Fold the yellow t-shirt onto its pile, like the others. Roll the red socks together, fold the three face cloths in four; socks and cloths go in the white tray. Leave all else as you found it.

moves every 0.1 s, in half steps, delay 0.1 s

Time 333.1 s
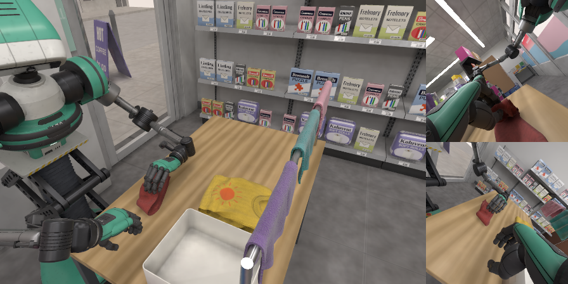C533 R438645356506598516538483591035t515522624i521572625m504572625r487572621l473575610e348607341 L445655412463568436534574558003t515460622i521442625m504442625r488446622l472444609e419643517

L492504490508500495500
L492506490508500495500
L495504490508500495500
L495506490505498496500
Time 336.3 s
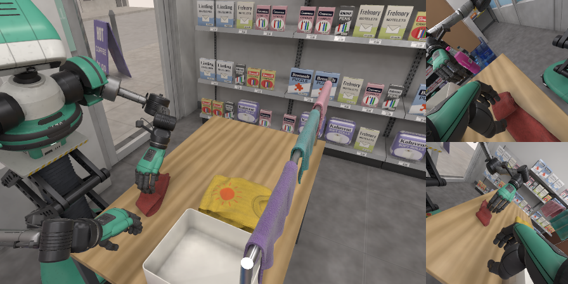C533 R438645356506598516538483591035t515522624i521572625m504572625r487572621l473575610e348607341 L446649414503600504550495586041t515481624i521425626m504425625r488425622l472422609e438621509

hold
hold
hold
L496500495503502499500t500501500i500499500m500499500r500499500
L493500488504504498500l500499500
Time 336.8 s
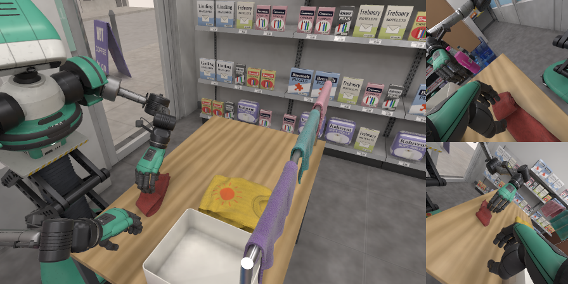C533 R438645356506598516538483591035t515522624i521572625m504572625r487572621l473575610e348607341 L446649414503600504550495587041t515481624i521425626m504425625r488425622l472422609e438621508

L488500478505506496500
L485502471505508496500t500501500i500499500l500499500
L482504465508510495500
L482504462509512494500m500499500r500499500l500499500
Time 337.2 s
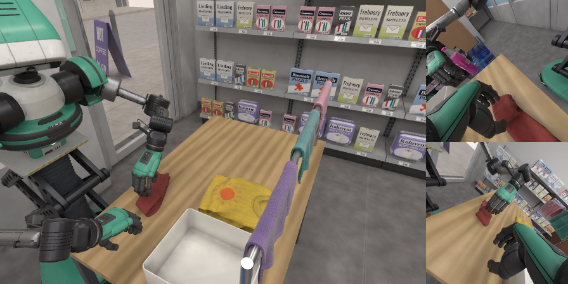C533 R438645356506598516538483591035t515522624i521572625m504572625r487572621l473575610e348607341 L444649410505600507553491584043t514482624i521424626m504424625r488424622l472422609e438621503

L481504464509512494500
L483504468507510493500t501501500i500499500l500499500
L487506475506508494500
L492506483505506496500
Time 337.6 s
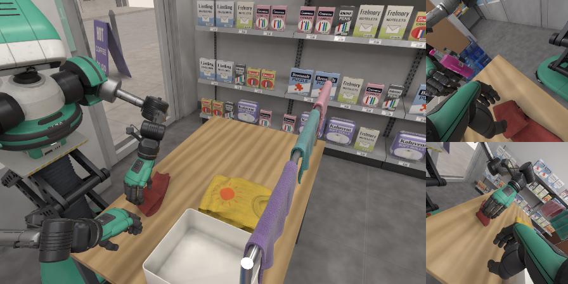C533 R438645356506598516538483591035t515522624i521572625m504572625r487572621l473575610e348607341 L440650403510599513559484579044t515483624i521423626m504423626r487423622l472421609e438619493

L495508492504502498500t500501500
L497510498502500497500
L500512500502500497500
L500514500
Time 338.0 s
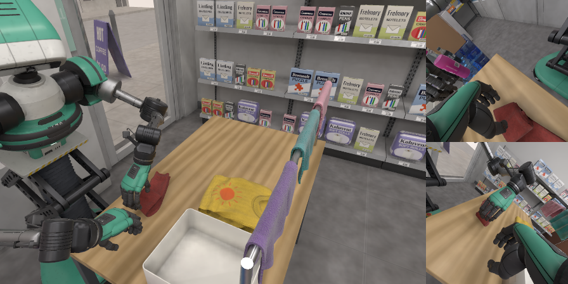C533 R438645356506598516538483591035t515522624i521572625m504572625r487572621l473575610e348607341 L439652401512598516560480577046t515484624i521423626m504423626r487423622l472420609e438619490

L500518500503500499500
L497520501
L498520499501500498500
L498520499502500497500
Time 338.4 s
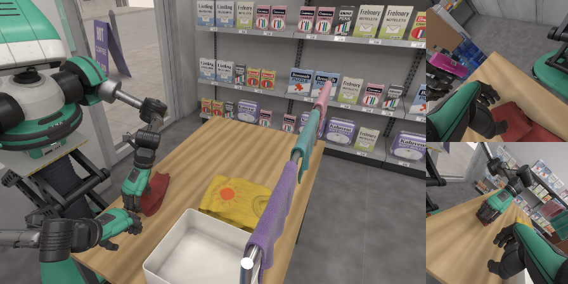C533 R438645356506598516538483591035t515522624i521572625m504572625r487572621l473575610e348607341 L439656401513598517560478577046t515484624i521423626m504423626r487423622l472420609e437620489

L500520500
L499518502
L499516502
L500514500
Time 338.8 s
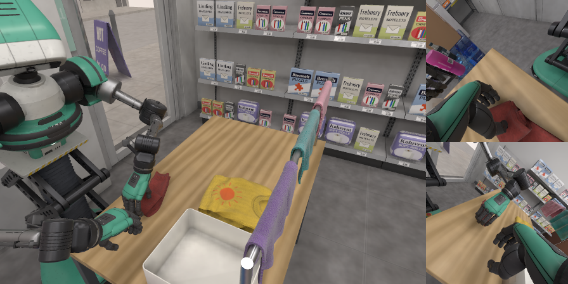C533 R438645356506598516538483591035t515522624i521572625m504572625r487572621l473575610e348607341 L439660401515597518560476577046t515484624i521423626m504423626r487423622l472420609e437621489

L500510500501500498500
L498506499
hold
hold
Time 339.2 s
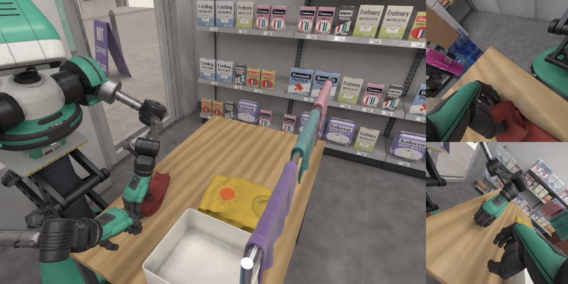C533 R438645356506598516538483591035t515522624i521572625m504572625r487572621l473575610e348607341 L439662401515597519560476576046t515484624i521423626m504423626r487423622l472420609e436621489

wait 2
L501500503t500498500i500501500m500501500r500503500l500503500
L502500504503500499500t500494499i500503499m501502499r500506500l500507500
L502500504504500498500t500489499i500506499m501503499
L502500501505500496500t501488498i500507499m500504499r500504500
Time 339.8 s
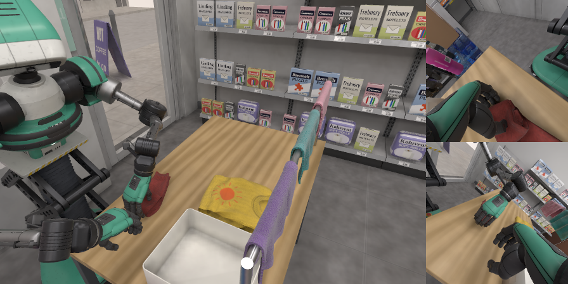C533 R438645356506598516538483591035t515522624i521572625m504572625r487572621l473575610e348607341 L440662401516597520560475576041t515481624i521425625m504424625r487427622l472425609e436621489

L502500501r500503500l500502500
L502500504504500498500t501493499i500505500m500504500r500504500l500503500
L502500504505500496500m500504500l500504500
L502500504505500496500t500496500i500503500r500503500
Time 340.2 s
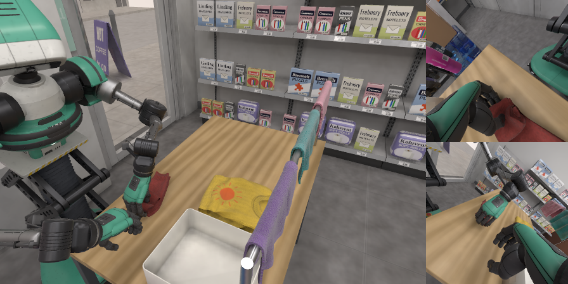C533 R438645356506598516538483591035t515522624i521572625m504572625r487572621l473575610e348607341 L440662402518596523559471575025t516470622i521432625m504429624r488431622l472429609e436621489

L501500503505500496500t500496500i500503500m500503500r500503500l500504500
L501500503505500496500t500496500i500504500m500503500r500504500
L502498501505500496500t500496499m500504500l500503500
L502498501506500494500t500496499i500504499m500504500r500504500l500504500
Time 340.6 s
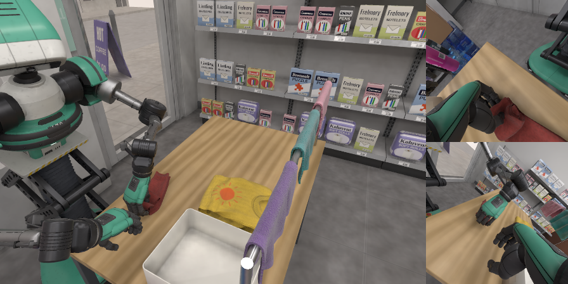C533 R438645356506598516538483591035t515522624i521572625m504572625r487572621l473575610e348607341 L441662402520594526558467574017t516466623i521436625m504433624r488435622l472433609e437620488

L501500503506500494500
L501500503506500494500t500497500i500503500m500502500r500503500l500503500
L501500503506500494500i500502500m500502500
L501500503505500496500t500497500i500503500m500502500r500502499l500502500
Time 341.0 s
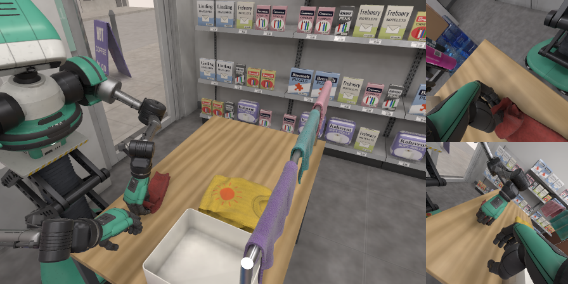C533 R438645356506598516538483591035t515522624i521572625m504572625r487572621l473575610e348607341 L441662403524592530557462573011t516463622i521439624m504436625r487439622l472437609e437619486

L501500503504500498500t500499500m500502500r500503499l500502500
L502498501t499501500i500501500l500503500
Lt499502501r500503500
Lt500501500m500501500
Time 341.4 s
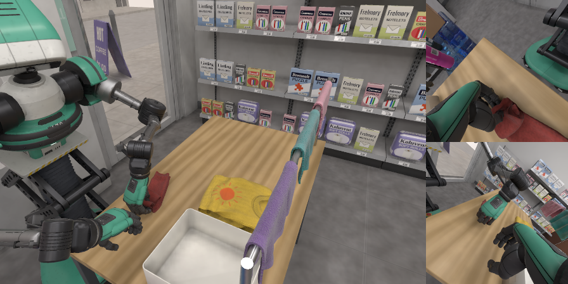C533 R438645356506598516538483591035t515522624i521572625m504572625r487572621l473575610e348607341 L441662403525591532556459572009t516463622i521440624m504438625r487442621l472440610e437618485

Lt500495499i500503500m500502500
Lt500494498i500503499m500503499
Lt500494498i500503499l501501500
Lt500495499i500503499r500501500
Lm500502500
Ll500501500
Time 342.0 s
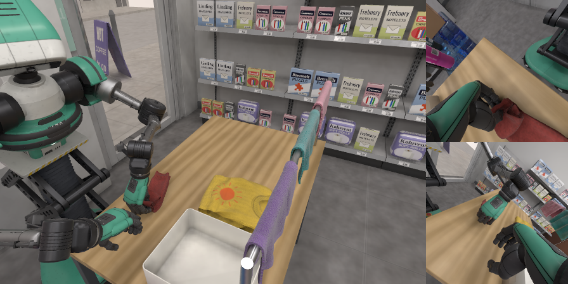C533 R438645356506598516538483591035t515522624i521572625m504572625r487572621l473575610e348607341 L441662403525591532556459572005t516461622i521441624m504440624r487444621l473442609e437618485

Lt500495499i499504499r500501500
Lm500502499l500501500
Lr500501500l500501500
L499498502499500502500t500494498i500505499m500503499r500501500l500501500
L501496503495500504500r500501500l500501500
L502490504491498506500
L504484505486494510500r500501500l500501500
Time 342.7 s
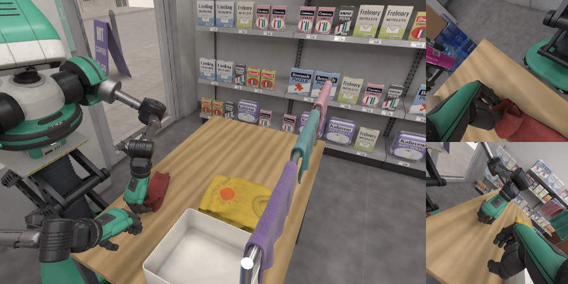C533 R438645356507598516538483591035t515522624i521572625m504572625r487572621l473575610e348607341 L441662403524592530557462573004t516461623i521442625m504441625r487445621l473443609e437619486

L503478507482494512500i500505498e506502535
L503478509479492515500
L503476509478492516500
L505478510476492518500
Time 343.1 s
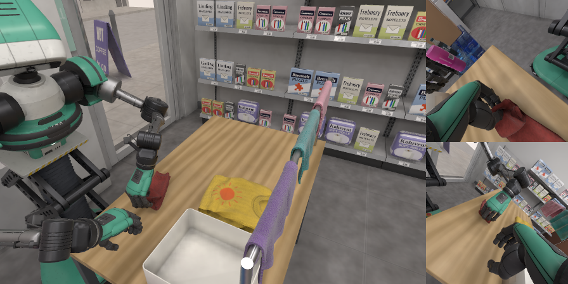C533 R438645356507598516538483591035t515522624i521572625m504572625r487572621l473575610e348607341 L442658404514597519556477580004t516461623i521442625m504441625r487446621l473444609e438619492

L506478513475492517500
L505482515476490515500
L505482518476490515500
L507482519473490516500
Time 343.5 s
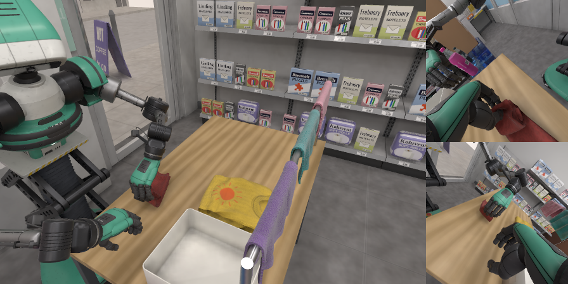C533 R438645356507598516538483591035t515522624i521572625m504572625r487572621l473575610e348607341 L442654406502600502552497585004t516461623i521442625m504441625r487446621l473444609e437623502

L508482522472488518500
L506484523470488517500
L508488524470488517500
L508492524471488515500
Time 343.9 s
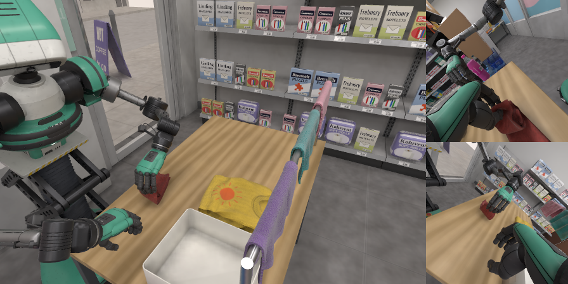C533 R438645356506598516538483591035t515522624i521572625m504572625r487572621l473575610e348607341 L443650410491598482545520587004t515461623i521442625m504441625r487446621l473444609e434627513

L506496523471488515500
L505498525470488514500
L505500525468486513500t501494498
L506502528468486513500
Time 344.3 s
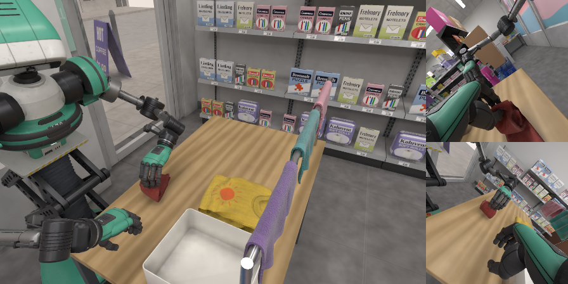C533 R438645356506598516538483591035t515522624i521572625m504572625r487572621l473575610e348607341 L445649414484591461534542584004t515460623i521442625m504441625r487446621l473444609e428632523

L506502528469486511500
L507502526470488509500e459520538
L504502519476490508500
L505502515482492505500
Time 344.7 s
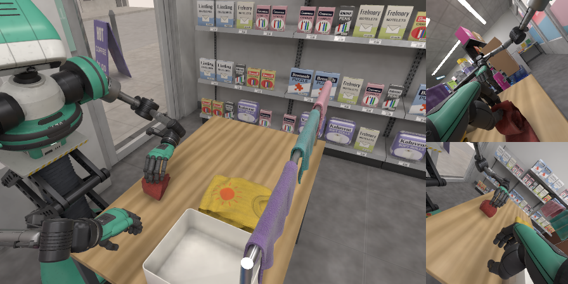C533 R438645356506598516538483591035t515522624i521572625m504572625r487572621l473575610e348607341 L446649418483579441523562575004t515460623i521442625m504441625r487446621l473444609e419637533

L502502508491494503500
L501500503496498502500
hold
L500500500
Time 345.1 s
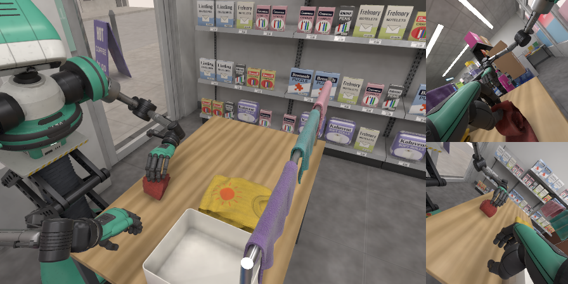C533 R438645356507598516538483591035t515522624i521572625m504572625r487572621l473575610e348608341 L447649420483574436519567572004t515460623i521442625m504441625r487446621l473444609e415639535

hold
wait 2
L500500504497498501500
L499502509494496501500
L500504514492494502500
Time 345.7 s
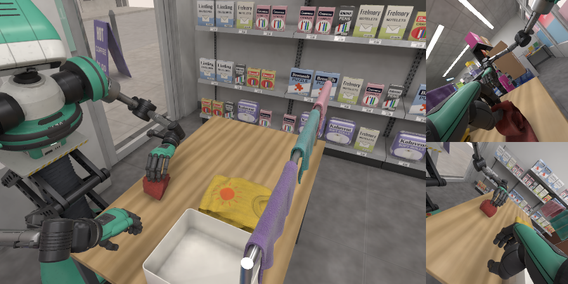C533 R438645356506598516538483591035t515522624i521572625m504572625r487572621l473575610e348608341 L447649420483574435518567571004t515460623i521442625m504441625r487446621l473444609e414639535

L500504519489494502500
L500506522490492501500
L500506522493492500500
L500506522494492501500
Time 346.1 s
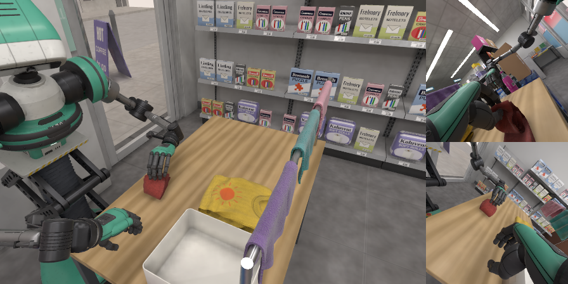C533 R438645356506598516538483591035t515522624i521572625m504572625r487572621l473575610e348608341 L447650424486569429514572568004t515460623i521442625m504441625r487446621l473444609e409641538

L501506520497494501500
L502508523499494502500
L502508523499494502500
L499508523499494502500
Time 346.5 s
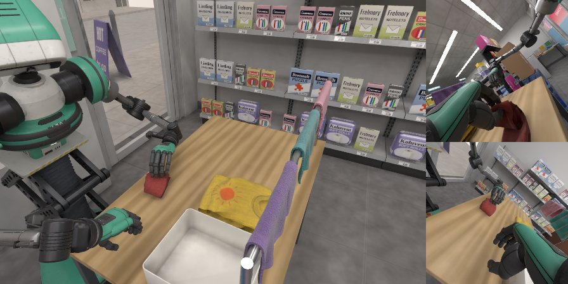C533 R438645356506598516538483591035t515522624i521572625m504572625r487572621l473575610e348608341 L447652428488568427510574567004t515460623i521442625m504441625r487446621l473444609e405641542

L500506522498494499500
L501506520
L502506518500496500500e490492515
L501506513
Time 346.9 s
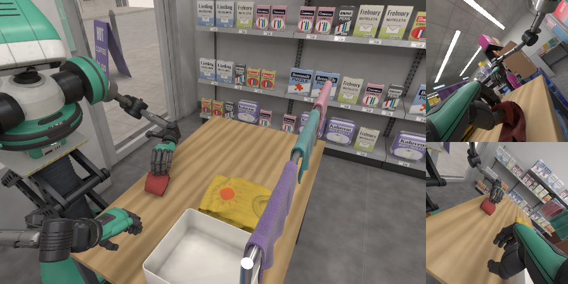C533 R438645356507598516538483591035t515522624i521572625m504572625r487572621l473575610e348608341 L448653432491567426508574567004t515460623i521442625m504441625r487446621l473444609e401641545

L499502509500498500500
L500502504
hold
hold
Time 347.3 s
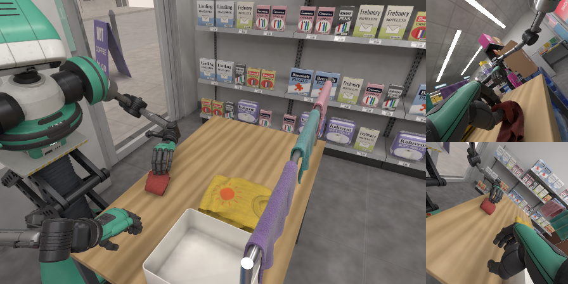C533 R438645356506598516538483591035t515522624i521572625m504572625r487572621l473575610e348607341 L448654434492567426507574567004t515460623i521442625m504441625r487446621l473444609e400640547

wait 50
L499500502
L500500504
L500502507
L501502513
L502504516
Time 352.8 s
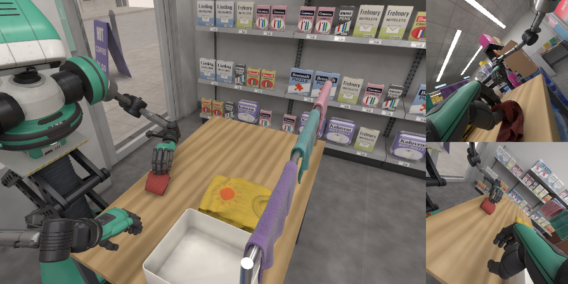C533 R438645356506598516538483591035t515522624i521572625m504572625r487572621l473575610e348607341 L448654435492567426507574567004t515460623i521442625m504441625r487446621l473444609e400640547

L502504516
L502506516
L501504517
L502504516
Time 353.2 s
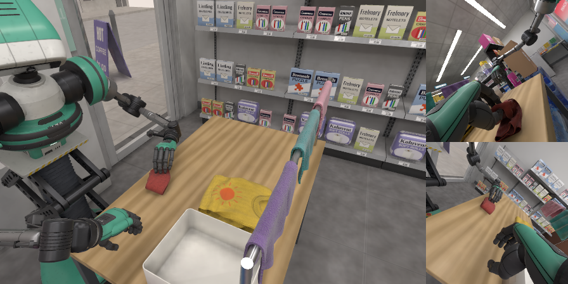C533 R438645356506598516538483591035t515522624i521572625m504572625r487572621l473575610e348607341 L448655438492567426507574567004t515460623i521442625m504441625r487446621l473444609e399640548

L501504513
L501504510
hold
L500500504
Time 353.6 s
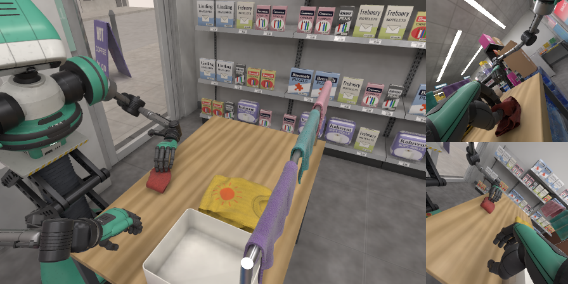C533 R438645356506598516538483591035t515522624i521572625m504572625r487572621l473575610e348607341 L449656440492567426507574567004t515460623i521442625m504441625r487446621l473444609e397639549

hold
hold
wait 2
L499500497
L499500494
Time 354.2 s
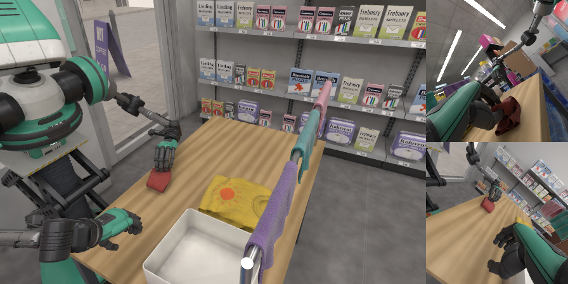C533 R438645356506598516538483591035t515522624i521572625m504572625r487572621l473575610e348607341 L449656441492567426507574567004t515460623i521442625m504441625r487446621l473444609e397639550

L498500492
L499498490
L499498487
L498498484
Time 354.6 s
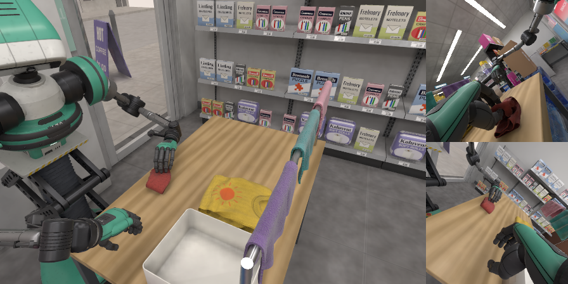C533 R438645356506598516538483591035t515522624i521572625m504572625r487572621l473575610e348607341 L448656439492567426507574567004t515460623i521442625m504441625r487446621l473444609e398640549

L498500482
L498500482
L498500482
L498498482
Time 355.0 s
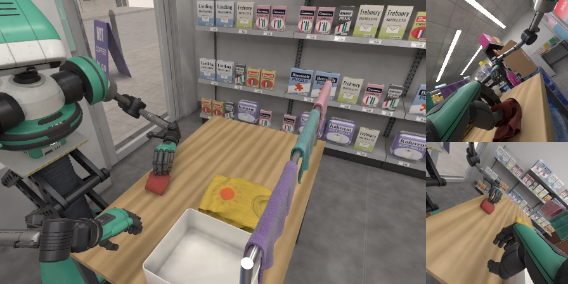C533 R438645356506598516538483591035t515522624i521572625m504572625r487572621l473575610e348607341 L448656435492567426507574567004t515460623i521442625m504441625r487446621l473444609e399641547

L498498484
L499498487e507498497
L498500492e506498499
L499500494
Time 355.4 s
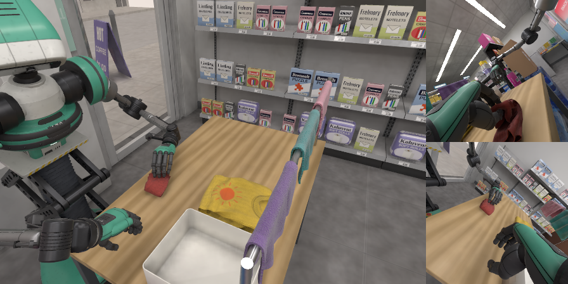C533 R438645356507598516538483591035t515522624i521572625m504572625r487572621l473575610e348607341 L448656432492567426507574567004t515460622i521442625m504441625r487446621l473444609e400641545

hold
hold
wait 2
L500498500503500499500
L501498503508500498500
